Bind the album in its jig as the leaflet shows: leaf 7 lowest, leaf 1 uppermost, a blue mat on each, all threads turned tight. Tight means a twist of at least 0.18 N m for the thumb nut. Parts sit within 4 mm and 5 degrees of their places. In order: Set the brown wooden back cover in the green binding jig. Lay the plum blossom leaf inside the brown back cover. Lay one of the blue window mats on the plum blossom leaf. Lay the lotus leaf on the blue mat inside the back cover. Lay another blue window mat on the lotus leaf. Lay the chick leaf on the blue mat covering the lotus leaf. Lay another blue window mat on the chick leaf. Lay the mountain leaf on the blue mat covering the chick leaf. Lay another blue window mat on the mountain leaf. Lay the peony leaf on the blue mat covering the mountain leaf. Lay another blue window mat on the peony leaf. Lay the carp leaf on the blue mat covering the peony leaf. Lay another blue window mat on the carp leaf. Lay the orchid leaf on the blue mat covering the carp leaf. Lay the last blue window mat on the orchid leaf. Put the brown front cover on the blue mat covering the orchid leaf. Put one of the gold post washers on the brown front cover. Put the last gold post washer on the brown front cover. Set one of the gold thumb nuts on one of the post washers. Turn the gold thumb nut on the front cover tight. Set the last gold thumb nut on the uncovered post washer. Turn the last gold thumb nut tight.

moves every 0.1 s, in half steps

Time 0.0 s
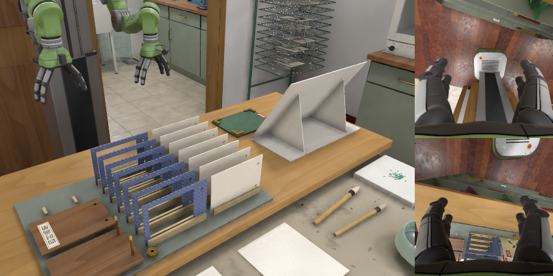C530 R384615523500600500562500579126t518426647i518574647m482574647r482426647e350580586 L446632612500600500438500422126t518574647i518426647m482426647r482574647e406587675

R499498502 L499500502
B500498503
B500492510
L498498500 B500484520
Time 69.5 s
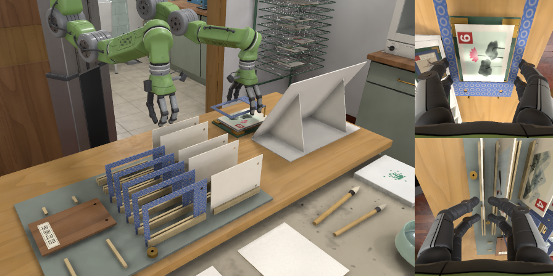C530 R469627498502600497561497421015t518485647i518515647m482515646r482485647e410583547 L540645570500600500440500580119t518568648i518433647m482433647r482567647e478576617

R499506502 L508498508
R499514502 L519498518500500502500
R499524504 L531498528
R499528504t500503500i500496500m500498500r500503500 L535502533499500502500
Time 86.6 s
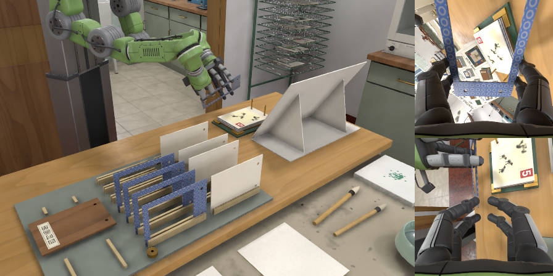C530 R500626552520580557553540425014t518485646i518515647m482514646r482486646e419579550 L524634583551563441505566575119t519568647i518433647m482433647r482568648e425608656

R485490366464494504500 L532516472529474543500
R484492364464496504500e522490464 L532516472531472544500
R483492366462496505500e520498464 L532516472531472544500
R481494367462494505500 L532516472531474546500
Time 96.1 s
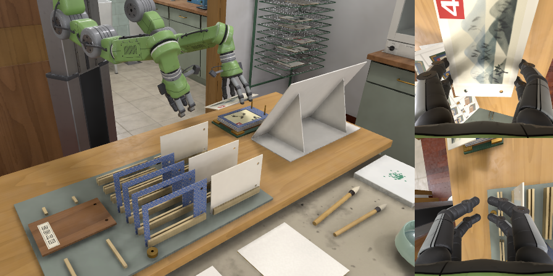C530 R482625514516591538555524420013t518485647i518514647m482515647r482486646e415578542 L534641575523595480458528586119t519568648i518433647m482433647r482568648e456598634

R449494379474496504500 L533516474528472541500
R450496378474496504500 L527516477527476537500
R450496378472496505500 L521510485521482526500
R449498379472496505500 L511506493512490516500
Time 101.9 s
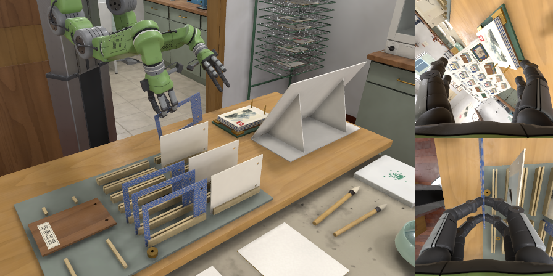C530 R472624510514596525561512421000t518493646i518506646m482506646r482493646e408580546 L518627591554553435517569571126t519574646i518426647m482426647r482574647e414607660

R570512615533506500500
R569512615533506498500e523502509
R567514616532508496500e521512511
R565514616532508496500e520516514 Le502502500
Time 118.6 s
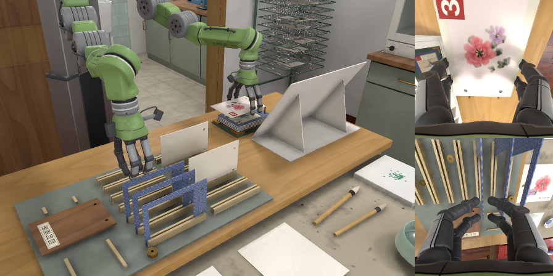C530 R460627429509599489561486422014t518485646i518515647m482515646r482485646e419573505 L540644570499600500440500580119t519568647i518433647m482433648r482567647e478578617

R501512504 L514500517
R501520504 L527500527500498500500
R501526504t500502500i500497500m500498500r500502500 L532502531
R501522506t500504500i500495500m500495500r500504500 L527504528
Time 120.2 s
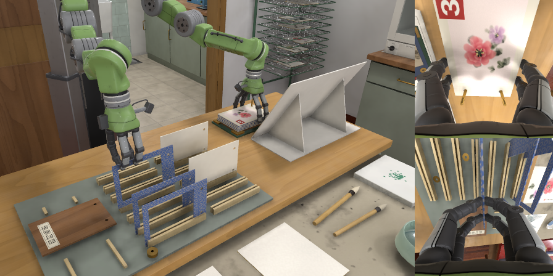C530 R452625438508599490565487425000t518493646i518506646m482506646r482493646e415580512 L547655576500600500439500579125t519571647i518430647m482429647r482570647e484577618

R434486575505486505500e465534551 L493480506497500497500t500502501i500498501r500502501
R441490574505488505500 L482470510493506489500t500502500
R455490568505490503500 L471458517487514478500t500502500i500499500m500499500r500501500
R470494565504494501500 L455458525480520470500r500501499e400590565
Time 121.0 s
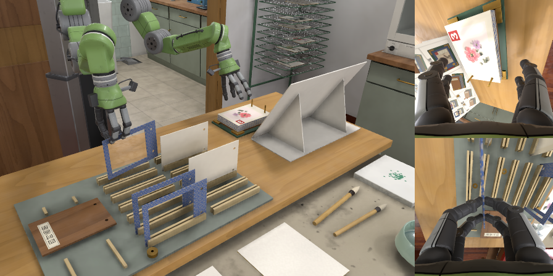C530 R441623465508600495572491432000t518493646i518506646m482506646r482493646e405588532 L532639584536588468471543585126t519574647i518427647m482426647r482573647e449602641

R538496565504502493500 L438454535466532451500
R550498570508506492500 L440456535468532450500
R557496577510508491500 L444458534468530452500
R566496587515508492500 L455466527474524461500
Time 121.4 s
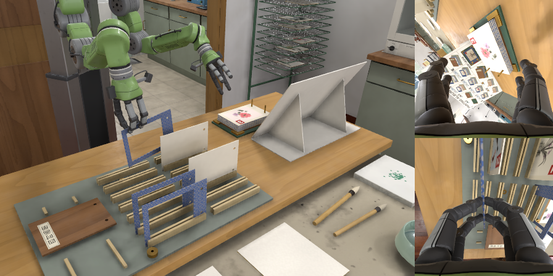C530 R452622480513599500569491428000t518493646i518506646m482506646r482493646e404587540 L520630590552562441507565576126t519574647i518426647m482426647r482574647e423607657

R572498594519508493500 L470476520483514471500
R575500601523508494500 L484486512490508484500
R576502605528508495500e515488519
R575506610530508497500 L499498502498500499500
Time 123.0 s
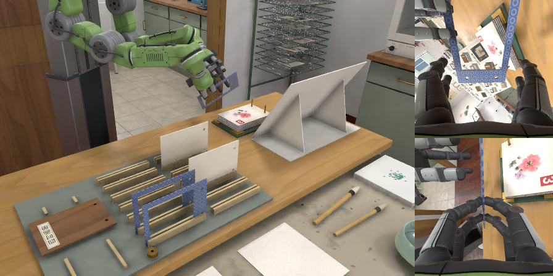C530 R503630569521573565553548430000t518493646i518506646m482506646r482493646e417585554 L518627591555553435518568571126t519574647i518426647m482426647r482574647e413608661

hold
hold
hold
R498498500
hold
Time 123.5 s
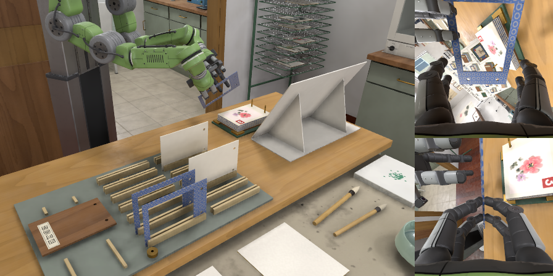C530 R504631569521572566552549430000t518493646i518506646m482506646r482493646e417586554 L518627591555553435518568571126t519574647i518426647m482426647r482574647e413608661

hold
R498500499
hold
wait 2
L505508488500502500500
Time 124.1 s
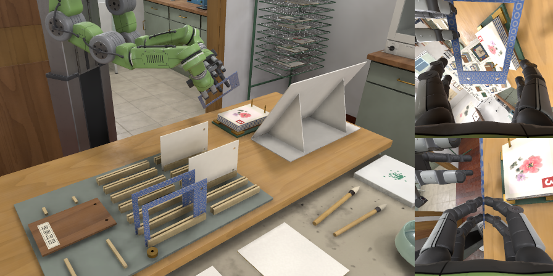C530 R503631569522572566552549430000t518493646i518506646m482506646r482493646e417586554 L518627591555553435518568571126t519574647i518426647m482426647r482574647e413608661

L513518476498502500500
L518522471498502500500
L517520475498502500500
L508512484
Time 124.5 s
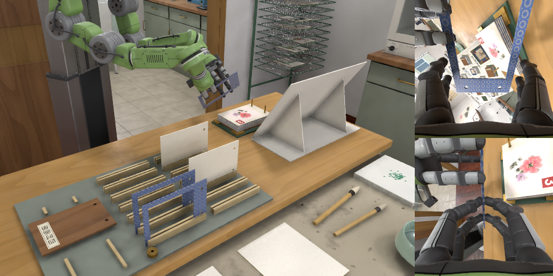C530 R504631569522572566552549430000t518493646i518506646m482506646r482493646e417586554 L521631586553553434518569570126t519574647i518426647m482426647r482574647e418609659

L502504491t500497500i500503500m500503500r500497500
Lt500495500i500505500m500505500r500495500
L498498500i500505500
Lt500497500i500505500m500504500r500497500
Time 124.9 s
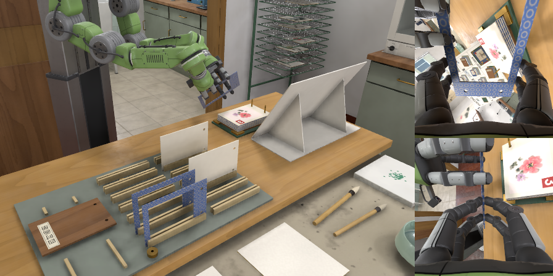C530 R503631569522572566552549430000t518493646i518506646m482506646r482493646e417586554 L522632585553552433519569570123t519570647i518430646m482430647r482570647e419609659

Lt500498501i500506502m500505502r500495502
Lt500490503i500517504m500516504r500484504
Lt500482504i500527505m500527505r500472505
Lt500481503i500529504m500529504r500470504
Rt500512494i500483491m500483491r500518491 Lt500482503
Rt500504498i500494497m500494497r500506497 Li500529504r500472504
R498496499t500499500i500501500m500501500r500499500
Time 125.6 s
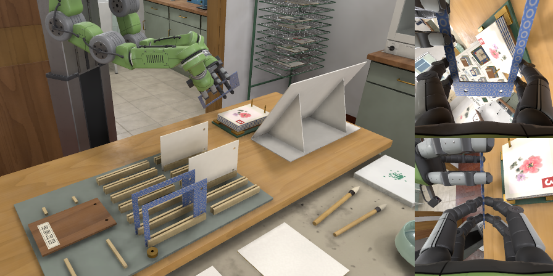C530 R503631569522572566552549430000t518493646i518507646m482507646r482493646e417586554 L522632585553552433519569570119t519568648i518433647m482433648r482568648e419609659

Rt500499500i500501500m500501500r500499500
R497494497t500498500i500501500m500501500r500499500
R496492493t500498500i500502500m500502500r500498500
R492486485498500500500t500495500i500506500m500506500r500495500 L498500500500500502500
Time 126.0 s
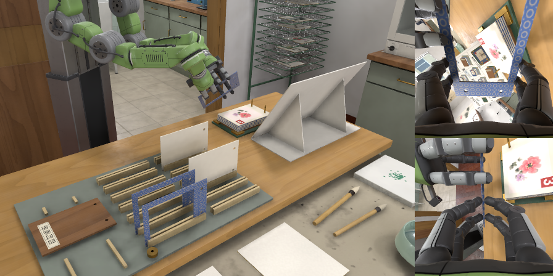C530 R503630568522572566552549430003t518490646i518509647m482509647r482490647e417585553 L522632585553552433518569569119t519568648i518433647m482433648r482568648e419609659

R483482463490498500500r500495500 L501502498503498505500
R475482436482498502500 L506504492509492510500
R466486407472496503500 L515508484516486523500
R459490388464494504500t500499500r500499500 L524514478522480534500
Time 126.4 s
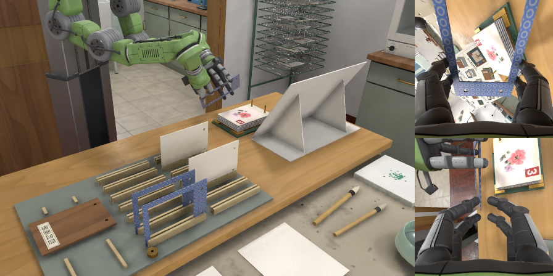C530 R499627555520579557553541426013t518486646i518514647m482514647r482486647e416582551 L523633583551561439509567574119t519568648i518433647m482433648r482568648e424609657

R456494377458494506500e500492482 L531514474528476539500
R456496375458494506500e500498482 L532518472531472542500e557486464
R454496375456494506500e498500484 L532516472531472544500e607466421
R452496378456494506500e500506484 L534518471534472547500
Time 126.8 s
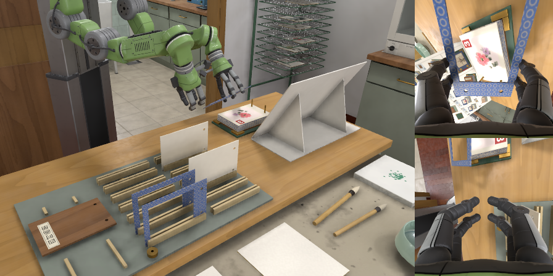C530 R490626529515593533555520419014t518485646i518515647m482515647r482485647e415581548 L530638578539584463477548584119t519568648i518433647m482433648r482568648e443604644

R452496378456494506500 L534514471533472546500
R454498377456494506500 L532518472531472544500
R455498381456494506500 L531518476529474543500
R460500390460494505500 L528516479528476539500
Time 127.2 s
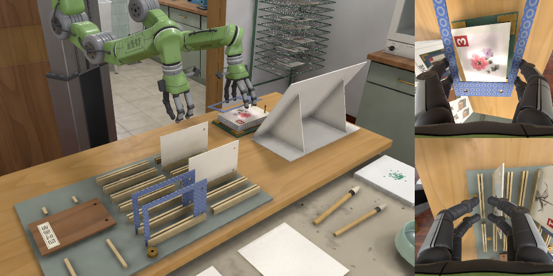C530 R481626502511599505558497419014t518485646i518515647m482515647r482485647e414584545 L537643573514598489449517584119t519568648i518433647m482433648r482568648e466590626

R468500419468496505500 L521510485521482528500
R479500447478498503500 L512504491512488518500
R489500478
R495498495 L499498502
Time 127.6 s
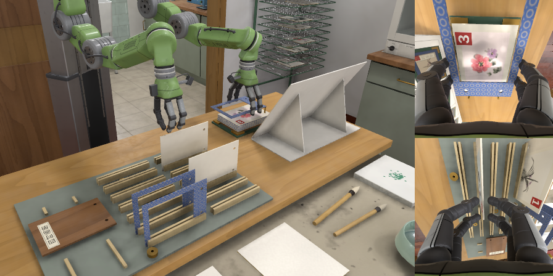C530 R476627489509599490560486421014t518485646i518515647m482515647r482485647e414587543 L540645570500600500440499580119t519568648i518433647m482433648r482568648e478579617

R497496503498500500500
L499498502500500500500
hold
hold
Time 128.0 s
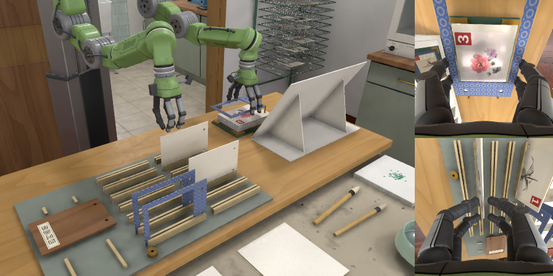C530 R476626489509599489560486421014t518485646i518515647m482515647r482485647e414587543 L540645570500600501440499580119t519568648i518433647m482433648r482568648e478579617

R500500502
hold
R499498504
L497496505
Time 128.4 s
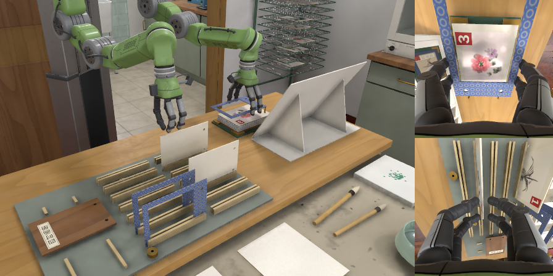C530 R476627489508599489560486421014t518485646i518515647m482515647r482485647e414587543 L540645570500600500440499580119t519568648i518433647m482433648r482568648e478579617

hold
hold
hold
R499506502 L506500507
R499514502 L514500515
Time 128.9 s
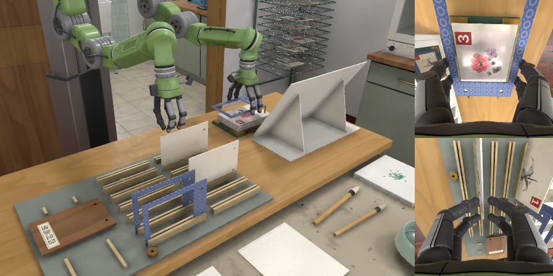C530 R476627489509599489560486421014t518485646i518515647m482515647r482485647e414587543 L540645571500600500440499580119t519568648i518433647m482433648r482568648e478578617

R500524502 L526500525
R500528502t500502500i500497500m500497500r500503500 L534500529498500500500
R500524502500498500500t500505500i500494500m500495500r500505500 L528504524
R499516502m500495500r500505500 L516508517
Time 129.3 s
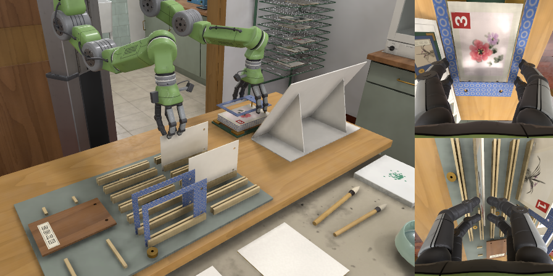C530 R477633489508599489561486422009t518487646i518512647m482512647r482487647e413589544 L546645575499600500440500580119t519568648i518433647m482433648r482568648e482576618

Rt500505500i500494500m500494500r500505500 L506516509
Rt500505500i500494500m500494500r500505500 L499524504
R498498500t500505500m500495500r500505500 L497532503
Rt500503499i500494498m500495498r500505498 L498532500
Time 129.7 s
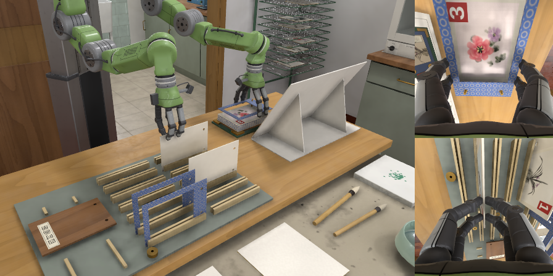C530 R476634489509599489561486422000t519492647i518508648m482508648r482491648e413590544 L547650576499600500440500580119t519568648i518433647m482433648r482568648e483577618

Rt500508495i500485491m500486492r500514492 L499526502
Rt500514492i500476486m500477487r500522487 L498516500t500487503i500522504m500520504r500479504
Rt500516491i500475485m500476486r500524486 L497508503t500495501i500507502m500507502r500493502
Ri500476486m500477487 Lt500500501i500499500m500499500r500500501
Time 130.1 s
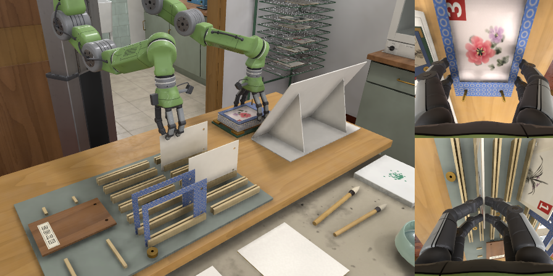C530 R476634489509599489561486422000t519493646i518506646m482506646r482493646e413590544 L547654576499600500440500580120t519569647i518432647m482432648r482569647e484576618

R500498502 Lt500501500i500499500m500499500r500500501
Lt500501500i500499500m500499500r500501500
Lt500501500i500498500m500499500r500501500
Lt500502501i500498501m500499501
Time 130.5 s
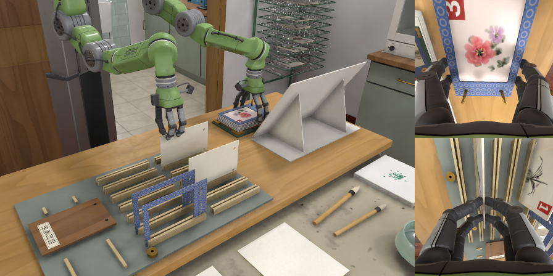C530 R477634489508599489561486422000t518493646i518506646m482506646r482493646e413590544 L548655576499600500440500580125t519571647i518429647m482430647r482571647e484577618

hold
Lt500502499i500499500m500499500r500501500
Lt500501499i500499500m500499500
Lm500498499r500502499
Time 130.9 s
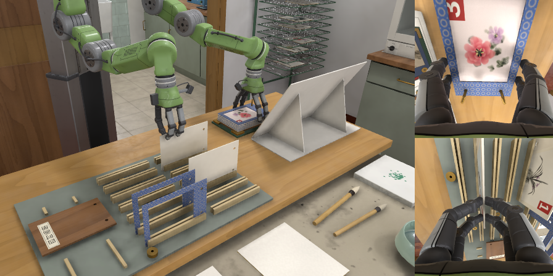C530 R476634489509599489561486422000t518493646i518506646m482506646r482493646e413590544 L547655576499600500440500580126t519573647i518427647m482428647r482572647e484577618

hold
hold
R499492502 L497490503r500501500
R499486504 L495482503497502497500
R500472510502500500500 L483470508493508487500
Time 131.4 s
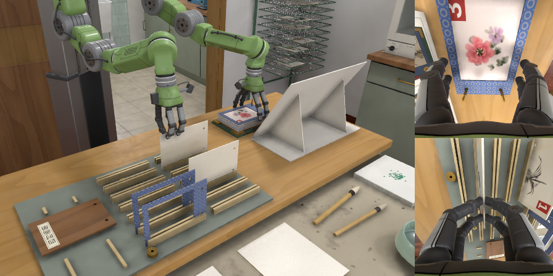C530 R477633489508599489561486422000t518493646i518506646m482506646r482493646e413589544 L547653576500600499440501580126t519574647i518426647m482427647r482574646e483578619

R503462522506502499500 L469460518487514478500
R512458549514502499500 L455456525479520470500
R521462573522502499500e515476503 L446456531473524463500
R530472593528504497500e514472505 L440458535471526457500e378582584
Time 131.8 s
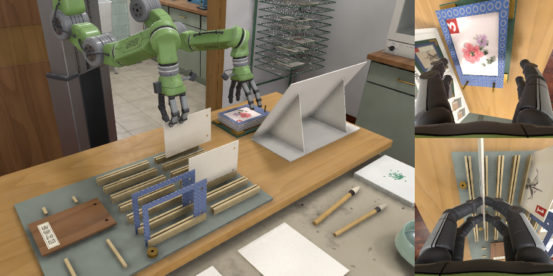C530 R479625498509600498560493420000t518493646i518506646m482506646r482493646e415585544 L540644580519597484453523585126t519574647i518427647m482427647r482574647e463594632

R537482611534506496500e511472510 L438458535468528452500
R539496620540506495500 L438458535466530451500
R541506622542506494500 L438456535466532451500
R539514622542506494500 L438458535468532450500
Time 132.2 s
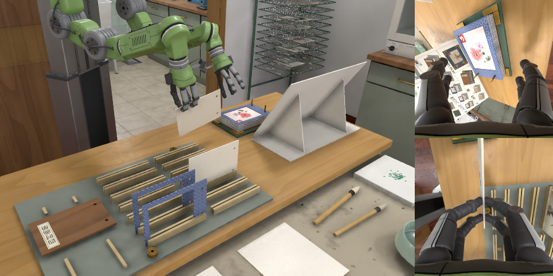C530 R487624522513597523556512418000t518493646i518506646m482506646r482493646e416580547 L528635586544579457485554583126t519574647i518427647m482426647r482574647e436606650

R540518624542504494500 L442460532468530452500
R540520624542504494500 L455466527474522461500
R539520622540506495500e504520516 L470476520481514474500e453498519
R540522618540506495500e504526516 L484488512490508484500e475500508
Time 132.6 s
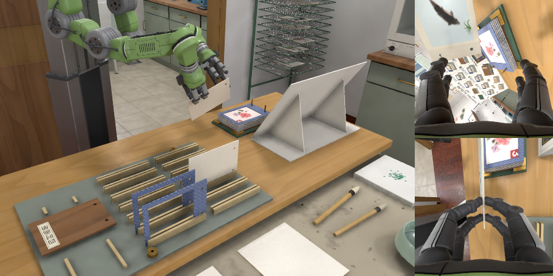C530 R495627548516586548554533423000t518493646i518506646m482506646r482493646e416582551 L518627591553556436515568572126t519574647i518427647m482426647r482574647e416607660

R539522612537506493500
R530516590530506495500
R517510562521504495500
R508504533512502497500
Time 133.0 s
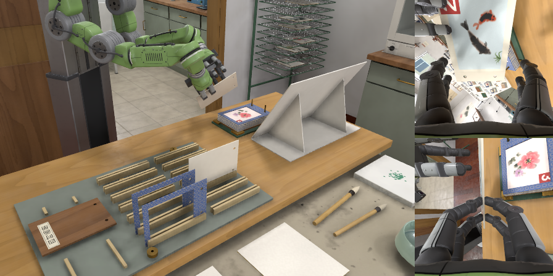C530 R502631568520574564553547429000t518493646i518506646m482506646r482493646e417586554 L518627591554553435518568571126t519574647i518427647m482426647r482574647e414607660

hold
R500498502
R498500500501500498500
hold
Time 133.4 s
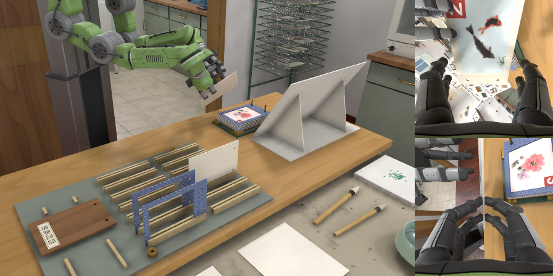C530 R503631569521572566553548430000t518493646i518506646m482506646r482493646e417586554 L518627591554553435518568571126t519574647i518427647m482426647r482574647e414607660

hold
L498498500
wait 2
R498498499 L496500499
hold
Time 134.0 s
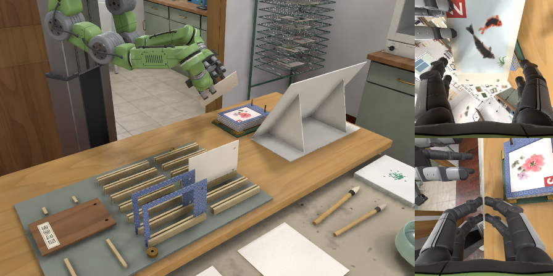C530 R502631569521572566553548430000t518493646i518506646m482506646r482493646e417586554 L518627591554553435518568571126t519574647i518427647m482426647r482574647e414607661

L498500499
hold
hold
L504506489
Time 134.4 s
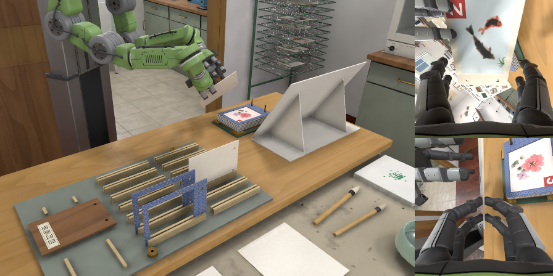C530 R502631569521572566553548430000t518493646i518506646m482506646r482493646e417586554 L518627591554553435518568571126t519574647i518427647m482426647r482574647e414607661

L509514479500500502500
Rr500523488 L512518474
L511514477500498502500
L505510485
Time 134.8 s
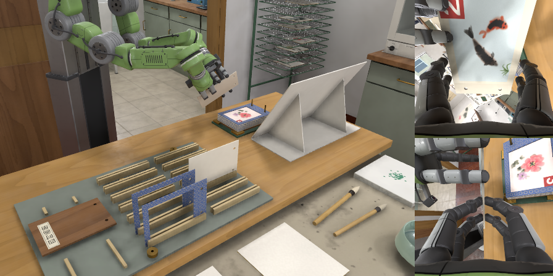C530 R503631569521572566553548430000t518493646i518506646m482506646r482493646e417586554 L521631586554554435516568571126t519574647i518427647m482426647r482574647e418608659

L501504494t500498500i500502500m500503500r500497500
L500500498t500495500i500504500m500505500r500495500
L498498500r500495500
Lt500496500i500503500m500504500r500496500
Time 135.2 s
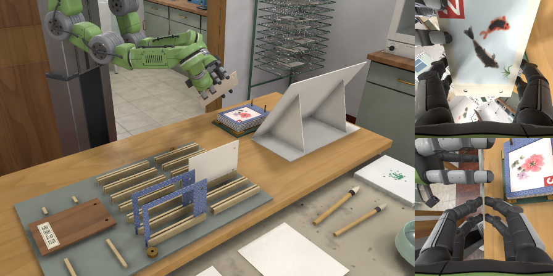C530 R502631569521572566553548430000t518493646i518506646m482506646r482493646e417586554 L521631585554554436516568571123t519570647i518430647m482430646r482570646e419608659

Lt500501500i500499500m500501500r500499500
Lt500494502i500510503m500511503r500489503
Lt500486504i500522505m500523505r500478505
Lt500480504i500530505m500531505r500470505
Rt500512495i500482491m500482491r500517492 Li500528504m500530504r500470504
Rt500504498i500493497m500494497r500506497
R498498499t500499500i500501500m500501500r500499500
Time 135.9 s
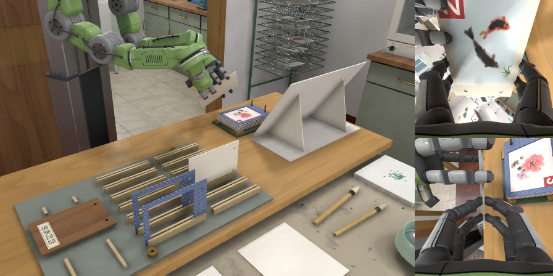C530 R502631569521572566553548430000t518492646i518506647m482506646r482492646e417586554 L521631585554554436516568571119t519568648i518433648m482433647r482568647e419608659

R498496499t500499500i500501500m500501500r500499500
R497496497t500499500i500502500m500501500r500499500
R494492493t500498499i500502499m500502499r500498499
R492486485498500500500t500495499i500506499m500506499r500495499 L500500500500500502500
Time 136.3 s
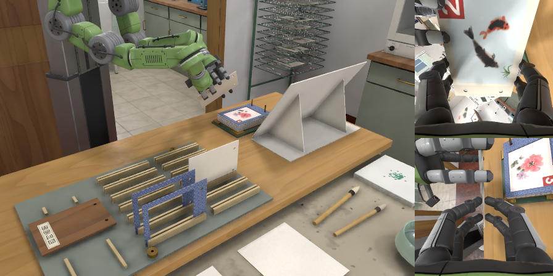C530 R502630568521572566553548430003t518490646i518509647m482509646r482490646e416586554 L521631585554554436516568571119t519568648i518433648m482433647r482567647e419608659

R487482462494500501500t500495500i500506500m500506500r500495500 L501500498503498505500
R482482434490498500500t500497501 L506502492509494510500
R475486405486498501500t500499501 L517510484515486521500
R471492386480498503500 L525516477522480532500
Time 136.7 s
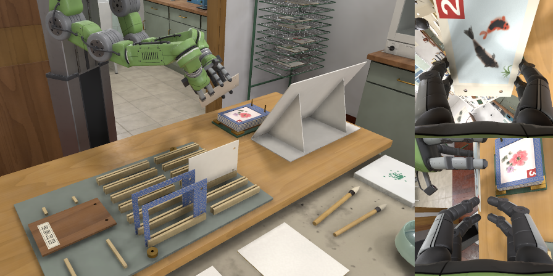C530 R499627555521576562553544428013t518485646i518514647m482514646r482486646e417583550 L523633584552562441507565576119t519568648i518433648m482433647r482567647e424608657

R470496374476498504500 L532516472526476539500
R469498372476498502500e512490462 L534516471529472543500
R468498372476496502500e511496460 L534518471531472544500
R468498372474496502500 L535518473531472544500e607456415
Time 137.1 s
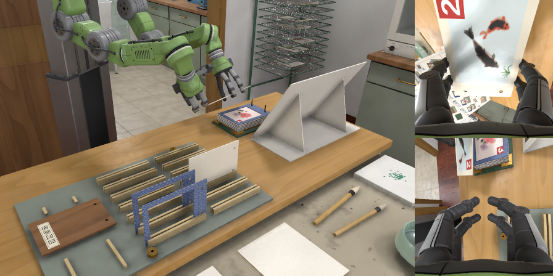C530 R493627528519585549554533423013t518485647i518515647m482515646r482486646e419580543 L530638578539585465475546585119t519568648i518433648m482433647r482567647e444603643

R468498372474498502500 L535518473529472544500e611448412
R466498372474498504500 L535520473529472544500e611434412
R468496372474498504500 L533516474529474543500e605420415
R468498374474498502500 L529516477525478537500
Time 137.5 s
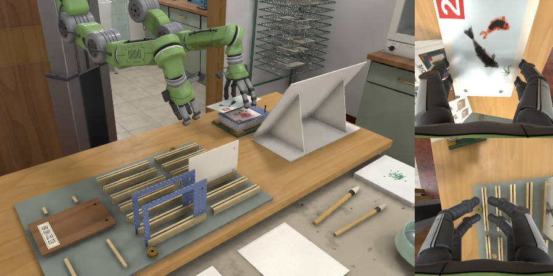C530 R487627501517593534555520419013t518485647i518515647m482515646r482486646e421579533 L537643573514599490448516584119t519568648i518433648m482433647r482567647e466590626

R468498372474496502500 L523510484519484526500
R468494374474496502500 L513504493510490516500
R468494374474498502500 L504502499504494507500
R466496374471498501500
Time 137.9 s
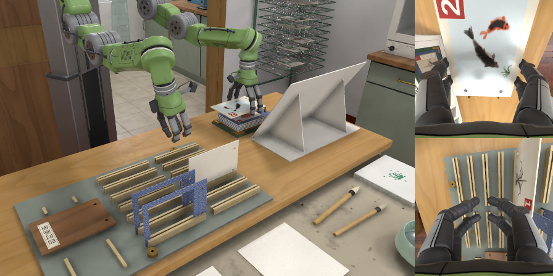C530 R481627473515597518557507418014t518485647i518515647m482515646r482486646e423577522 L540645570500600500440500580119t519568648i518433648m482433647r482567647e478579617

R467496376471498501500 L497496505500500500500
R468496374474498502500
R470496374474498502500 L499498502
R472498373472498503500
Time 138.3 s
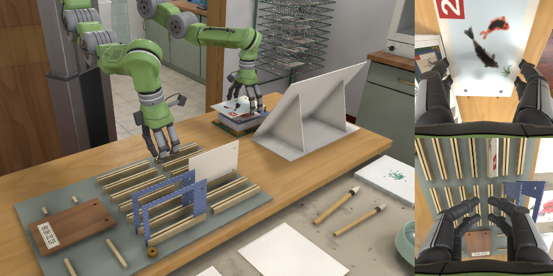C530 R474626446513599502558494419014t518485647i518515647m482515646r482486646e424574510 L540644571500600500440500580119t519568648i518433648m482433647r482567647e478579617

R471498379474498502500
R472496390476498502500
R478496417480498501500
R485496446484498500500
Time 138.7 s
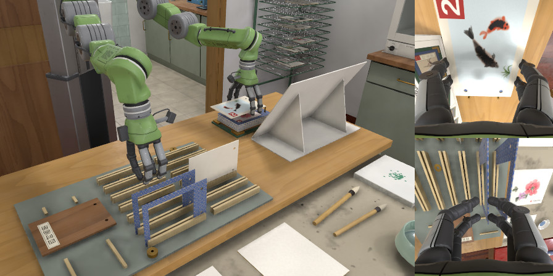C530 R469627423512598487559483421014t518485647i518515647m482515646r482486646e424566499 L540645570500600500440500580119t519568648i518433648m482433647r482567647e478579617

R493498477
R497498497
hold
hold
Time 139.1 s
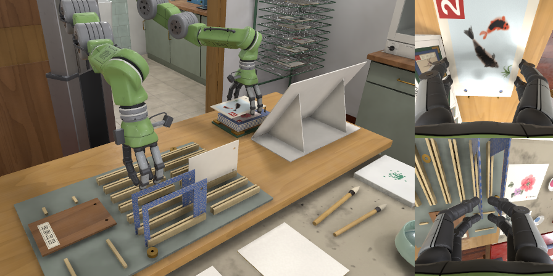C530 R468627419512598484560480422014t518485647i518515647m482515646r482486646e424566498 L540644570500600500440500580119t519568648i518433648m482433647r482567647e478579617

hold
hold
R499496504
R499496506 L499498504
hold
